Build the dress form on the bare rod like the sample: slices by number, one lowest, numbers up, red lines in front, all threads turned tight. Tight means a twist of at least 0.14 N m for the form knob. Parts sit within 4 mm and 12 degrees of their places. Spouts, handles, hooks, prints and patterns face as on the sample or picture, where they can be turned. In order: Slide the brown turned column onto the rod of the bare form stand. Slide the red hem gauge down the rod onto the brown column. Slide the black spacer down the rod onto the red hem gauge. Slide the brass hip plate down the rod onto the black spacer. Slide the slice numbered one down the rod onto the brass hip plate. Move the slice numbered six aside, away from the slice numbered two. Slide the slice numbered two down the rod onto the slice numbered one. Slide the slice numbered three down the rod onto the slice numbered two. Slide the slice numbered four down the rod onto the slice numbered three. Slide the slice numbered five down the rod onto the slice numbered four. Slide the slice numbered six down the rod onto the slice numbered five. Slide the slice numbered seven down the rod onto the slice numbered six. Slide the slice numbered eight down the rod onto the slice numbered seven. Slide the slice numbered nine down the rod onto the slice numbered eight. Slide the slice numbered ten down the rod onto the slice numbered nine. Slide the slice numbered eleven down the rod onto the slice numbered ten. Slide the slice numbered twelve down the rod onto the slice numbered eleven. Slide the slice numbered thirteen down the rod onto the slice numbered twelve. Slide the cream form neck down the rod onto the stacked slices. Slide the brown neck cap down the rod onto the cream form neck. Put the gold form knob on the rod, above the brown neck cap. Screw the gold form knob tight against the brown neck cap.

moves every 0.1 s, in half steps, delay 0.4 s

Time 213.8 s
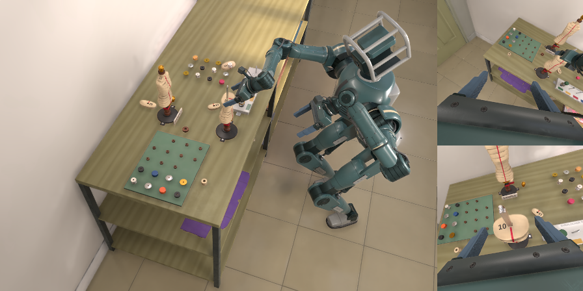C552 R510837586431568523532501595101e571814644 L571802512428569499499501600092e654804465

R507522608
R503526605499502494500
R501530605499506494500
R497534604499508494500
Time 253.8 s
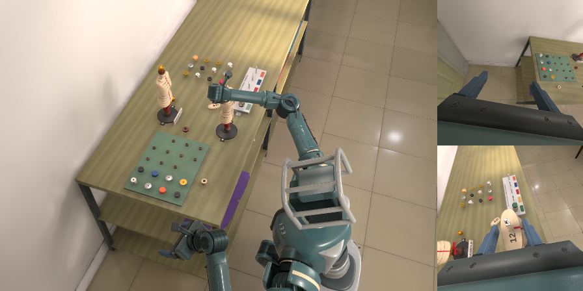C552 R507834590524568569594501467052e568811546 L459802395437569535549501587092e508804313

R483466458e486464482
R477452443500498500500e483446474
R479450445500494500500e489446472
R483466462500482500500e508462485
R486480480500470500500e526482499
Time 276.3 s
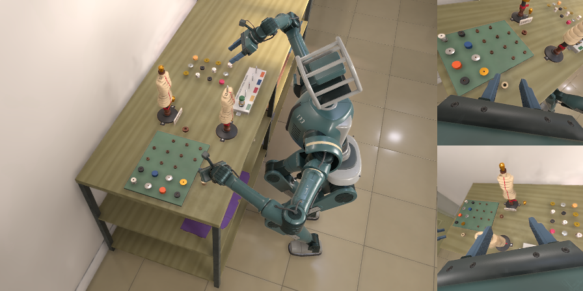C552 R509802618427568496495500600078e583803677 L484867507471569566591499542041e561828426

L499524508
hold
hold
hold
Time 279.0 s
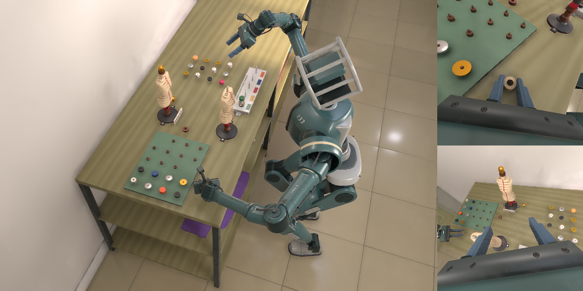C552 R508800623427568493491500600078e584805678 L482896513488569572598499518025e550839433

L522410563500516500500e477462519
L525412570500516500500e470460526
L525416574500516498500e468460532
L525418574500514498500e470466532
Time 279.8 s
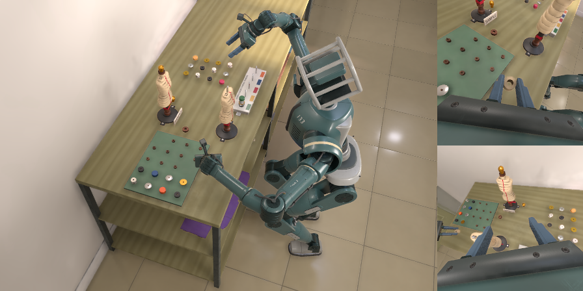C552 R508800623427568493491500600078e584805678 L487867529498569572600499504025e544827438

L530420578502514500500
L530422578502514500500e474456561
L530424580500514500500e477452568
L530428582500514500500e479456574
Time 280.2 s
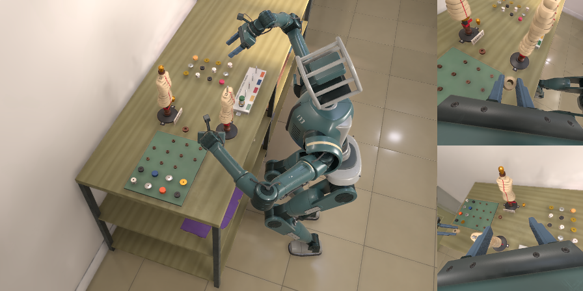C552 R508800623427568493491500600078e584805678 L492850545505569572600499494025e537820447

L532432585500516500500e480462578
L531432587502516500500e483464585
L530440582502514500500
L529450576500512500500
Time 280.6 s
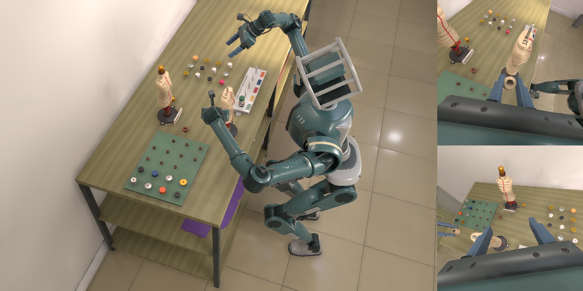C552 R508800623427568493491500600078e584805678 L499833562513569571599499483025e531810460

L522474561500510500500
L516496546502508500500
L507516523502506500500
L503522506
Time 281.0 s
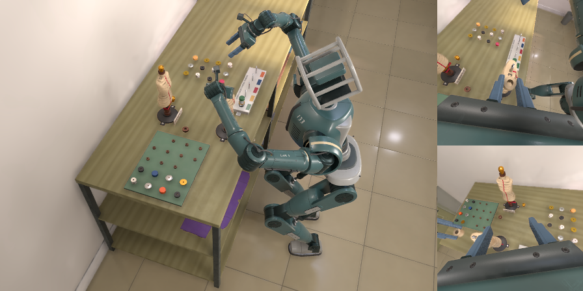C552 R508800623427568493491500600078e584805678 L505819580521569569596499472025e527802478

L500516500
hold
L500502500
hold
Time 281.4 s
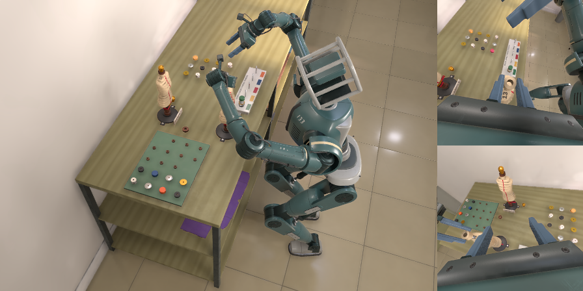C552 R508800623427568493491500600078e584805678 L508817590525569568594499466025e526801487

hold
L498504498
L498510498
L500514500
L500514500
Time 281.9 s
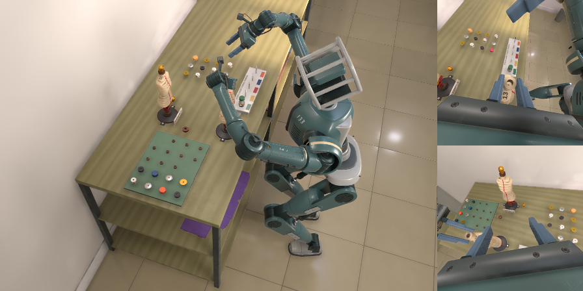C552 R508800623427568493491500600078e584805678 L509819590525569568594499466025e526802487

L500516500
L500516500
L500510500
hold
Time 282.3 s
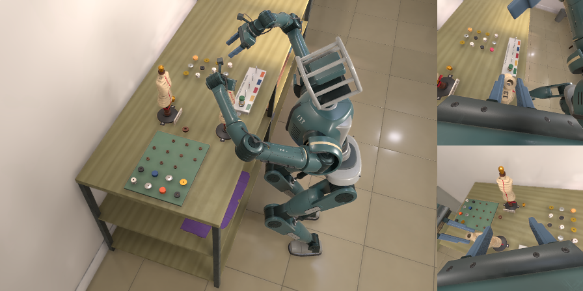C552 R508800623427568493491500600078e584805678 L509820590525569568594499466025e525803486

hold
L502514502
L502526502
L500526500
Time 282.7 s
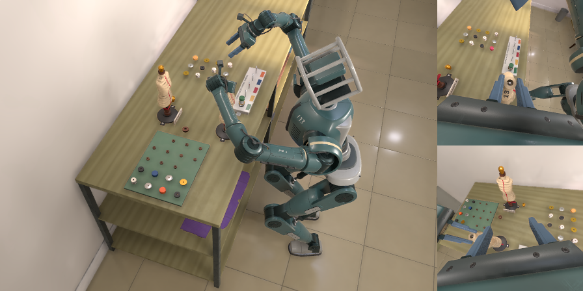C552 R508800623427568493491500600078e584805678 L508823590525569568594499466025e525805486

L500518500
L500510500
hold
hold
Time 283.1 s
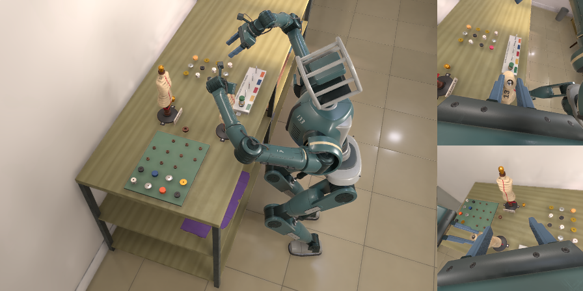C552 R508800623427568493491500600078e584805678 L509826590525569568594499466025e524806485

L500500500500500500513
hold
hold
hold
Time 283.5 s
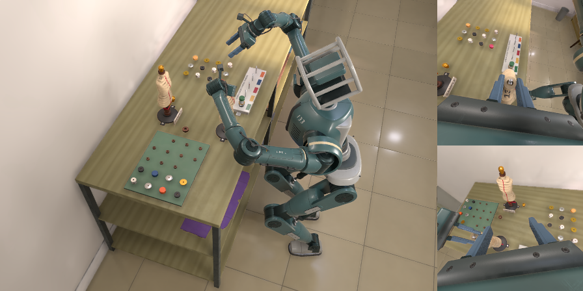C552 R508800623427568493491500600078e584805678 L509829590526569568594499466025e524807485

hold
hold
L491482479500500500509
L483462456500498500500e511480473
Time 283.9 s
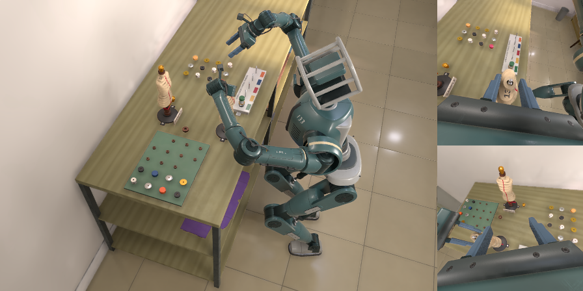C552 R508800623427568493491500600078e584805678 L509829590526569568594499466038e524807485

L476448436500496500500
L472452432500492500500
L462490435500480500500
L455532444500468500500
L453566460500462500500
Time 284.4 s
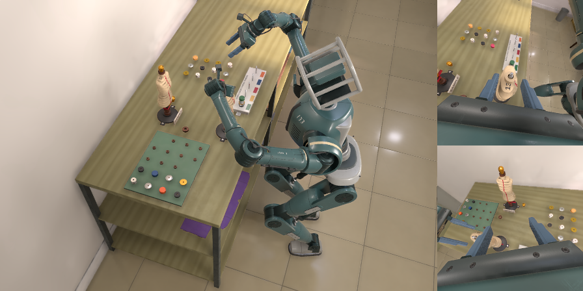C552 R508800623427568493490500600078e584805678 L506823584525569568594499467047e525805482

L455580476500462500500
L455588490500462500500
L454590498500462500500
L453590508500462500500e498502502
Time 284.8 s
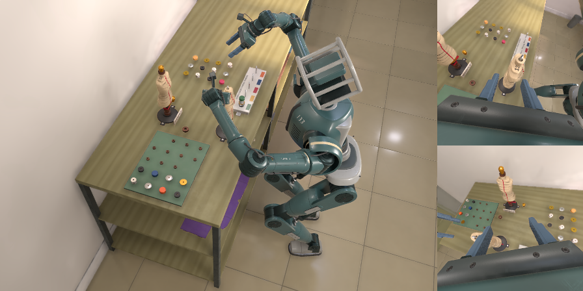C552 R508800623427568493490500600078e584805678 L498824571512569571599499484047e528805470

L449590518500462500500
L446590527498462500500
L443590533498462500500
L440584541500464502500
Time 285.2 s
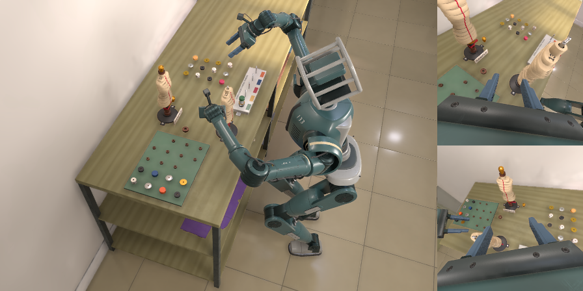C552 R508800623427568493491500600078e584805678 L488843569492569572599499512047e530809463

L440580547500466502500
L437576549500468500500
L440570547500472500500
L446562542500476502500
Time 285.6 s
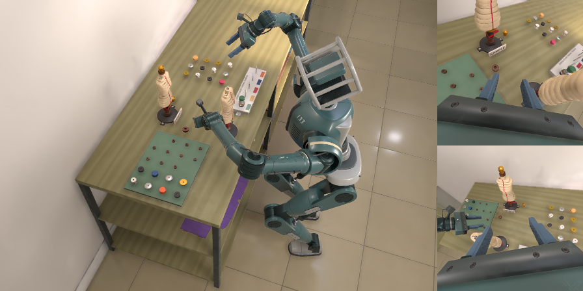C552 R508800623427568493491500600078e584805678 L477862575473570566592499539047e527809470

L455554537500480502500
L466544528500486500500
L478536517500492500500e494534530
L489520507e496520514
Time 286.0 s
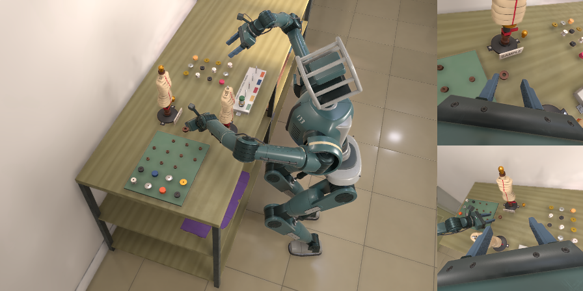C552 R508800623427568493491500600078e584805678 L464878584459569559582499557047e523809489

Le497508506
L498500502
hold
L500500500
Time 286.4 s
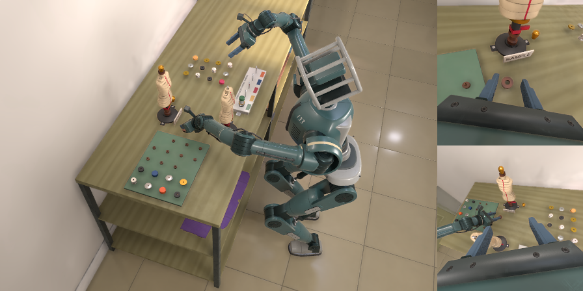C552 R508800623427568493491500600078e584805678 L458887589454569555577500564047e521816501

L500502500
L495516505
L493534511
L492538513
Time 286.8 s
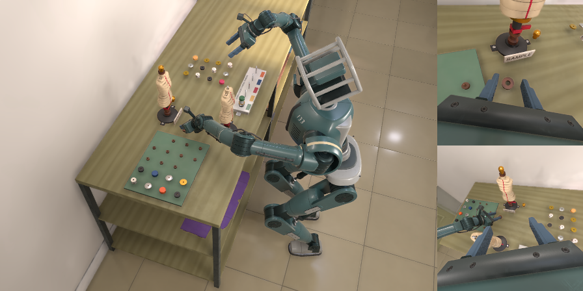C552 R508800623427568493491500600078e584805678 L458888589454569555577500564047e521817502

L493534509
L495526505
L498520502e500516502
Le498512498
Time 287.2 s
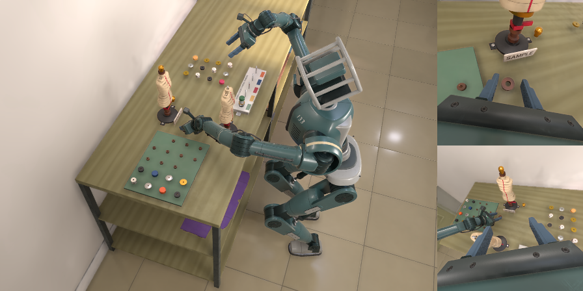C552 R508800623427568493491500600078e584805678 L457892591454569555577500564047e520820503

L500502500500498500500
hold
hold
L500500498500500500460
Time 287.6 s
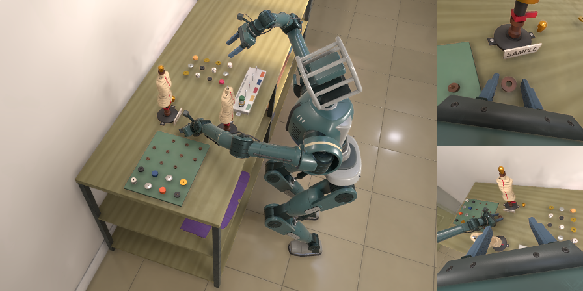C552 R508800623427568493491500600078e584805678 L456897592454569555577500564047e520825506

L500500500500500500460
L498500500500500500460
L500500500500500500465
hold
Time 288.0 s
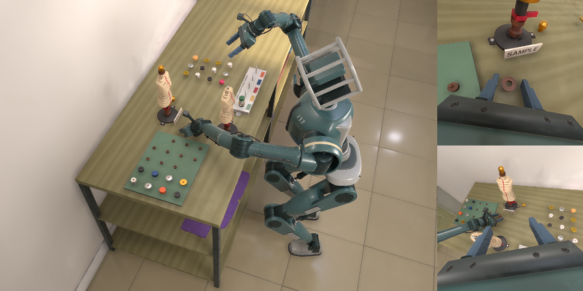C552 R508800623427568493491500600078e584805678 L456897592453569555576500565047e520825506

hold
hold
hold
L500472500
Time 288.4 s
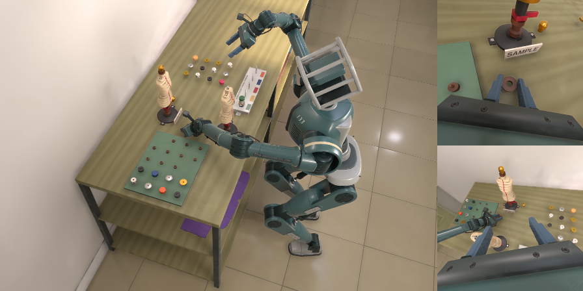C552 R508800623427568493491500600078e584805678 L456897592453569555576500565030e520825506

L502440500500504500500
L512414500500516500500
L524404499500528500500
L533394498500534500500
L539394497500536500500
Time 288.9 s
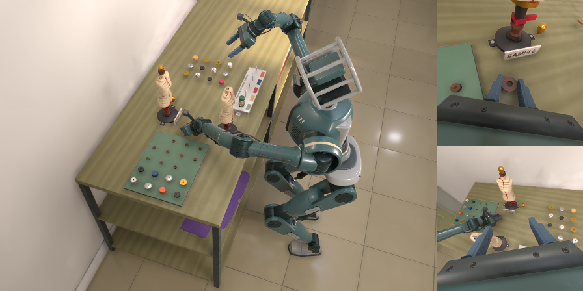C552 R508800623427568493491500600078e584805678 L456893592453569555576500565030e520824505

L541396495500536500500
L545396496500536500500
L547396496500534500500
L549398496500534498500
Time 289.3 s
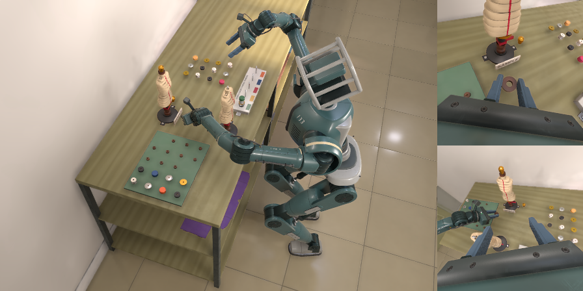C552 R508800623427568493490500600078e584805678 L462873591465569563587500548030e520819495

L551400496500534498500
L555400497500534500500
L561404498500534500500
L567406498500534500500
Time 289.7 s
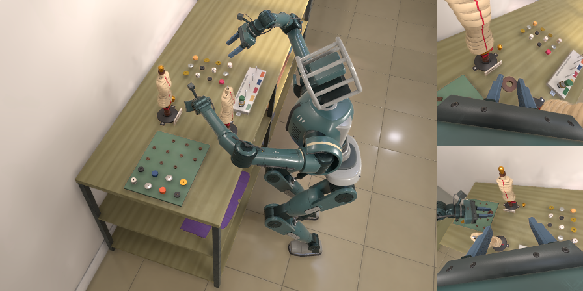C552 R508800623427568493490500600078e584805678 L471850591482569570597500525030e521816488

L575414499500532500500
L581422500500532500500e513464508
L585440501500532500500
L583462500500528500500
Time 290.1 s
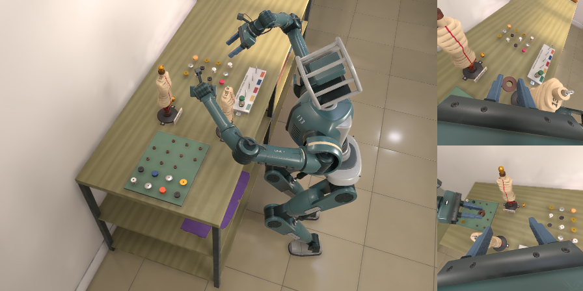C552 R508800623427568493491500600078e584805678 L483829590501569572600499499030e523810488

L566496500500522498500
L544522500500518498500
L520534499
L506530499
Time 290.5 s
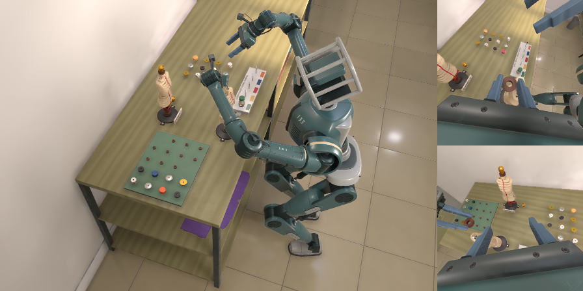C552 R508800623427568493491500600078e584805678 L501814590518569570597500476030e525803490

L500516500
L500506502
hold
hold
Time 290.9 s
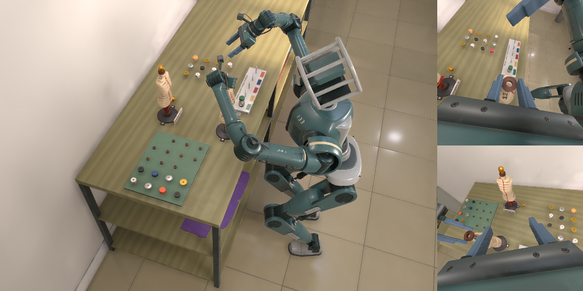C552 R508800623427568493490500600078e584805678 L509818590525569568594499466030e524805488

L498504498
L498510498
L498514500
L500514500
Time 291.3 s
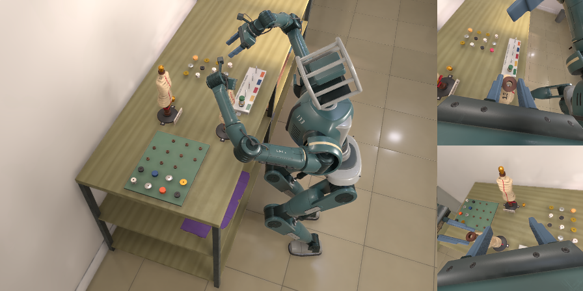C552 R508800623427568493491500600078e584805678 L509819590525569568594499467030e524806487

L500514500
L498516500
L500512500
hold
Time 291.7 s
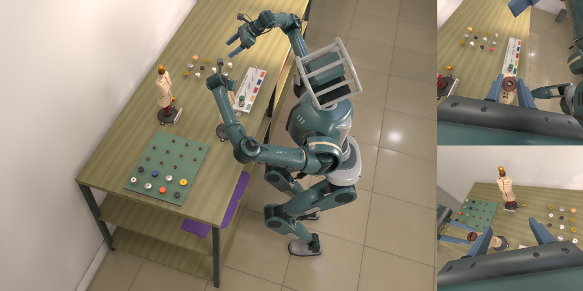C552 R508800623427568493491500600078e584805678 L509821590525569568594499466030e524807487

hold
hold
L500502500
L498504500
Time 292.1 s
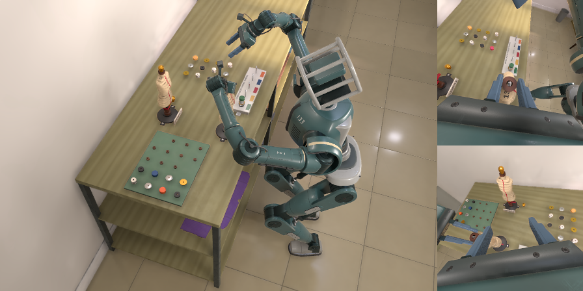C552 R508800623427568493491500600078e584805678 L509824590525569568594499467030e523809486

hold
hold
hold
L502500500500500500514
hold
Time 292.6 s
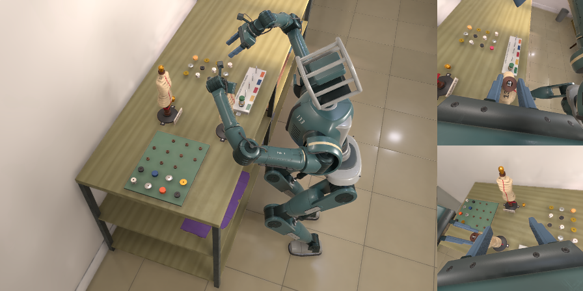C552 R508800623427568493491500600078e584805678 L508825590525569568594499467030e523809486

hold
hold
hold
hold
R477526505500498502465 L492482481
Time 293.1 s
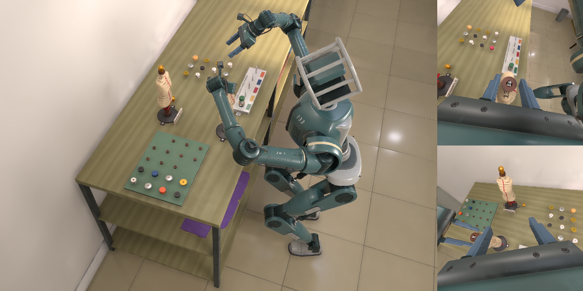C552 R508800623427568493491500600078e584805678 L509825590525569568594499467044e523809486

R454552512 L483464460
R437570518500496502500 L477450443500498500500
R431572517499496504500 L476450436500494500500
R429576521499496504500 L480456437500482500500e521474448
R427576523499496504500 L483468441500470500500
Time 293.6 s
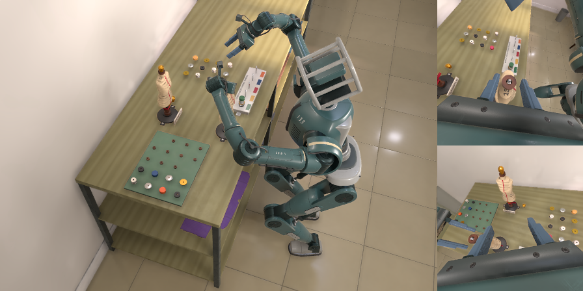C552 R505804624426567492490500599068e584806678 L508822587525569568594499467044e523809485

R429576523499496506500 L487478442500464500500
R429576523 L489486440500464500500
R429578523499498504500 L492488438500464500500
R430578523499496504500 L494490439498464500500
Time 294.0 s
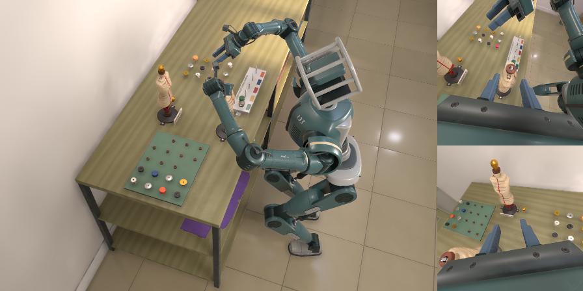C552 R490819628425566490487500599043e582813680 L503812574519569570597499476044e526805477

R432578524499496506500e478518495 L494492437498462500500
R432578524 L494492437500464500500
R431580519499498504500 L494494435500464500500
R431582519499498504500 L496494435500464500500
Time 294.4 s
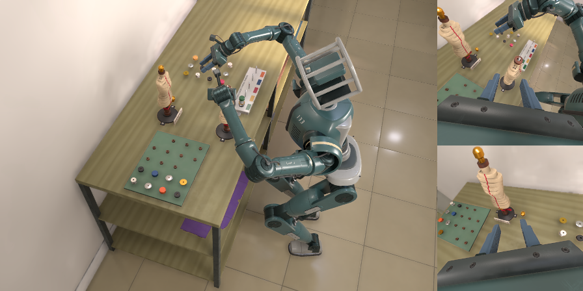C552 R475836632424563488485500599043e578819680 L501809561499569572600499503044e533802462

R433580520499498506500 L496494437500464500500
R435580516499500506500 L496492437500464500500
R438580514499500504500 L496494435498464500500
R440576511499500504500e451526470 L496494435498464500500
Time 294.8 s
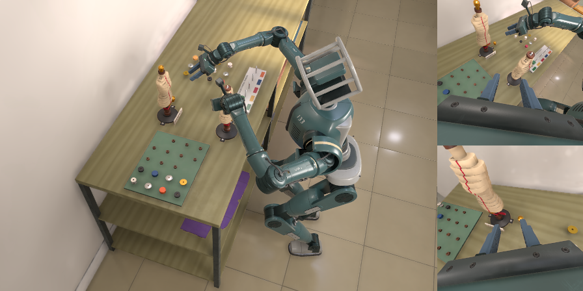C552 R460853637422561486482500598043e572823678 L500808547479569569595499530044e542800450

R449568508499500504500e457524470 L496494435500464498500e542496469
R457558505499500504500e465522473 L496494435500464498500
R469548502e471524476 L498494435500464500500
R480538499500500502500 L498494435498462500500
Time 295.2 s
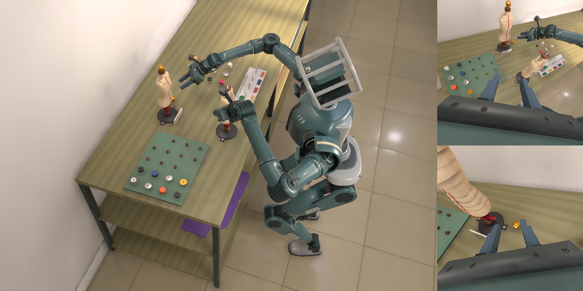C552 R447871640421559485482500598043e563830673 L499806534461569561584500554044e552800441

R490520499 L498494437498464500500
L498496437500464500500
L498494435500464500500
L498492435500464500500
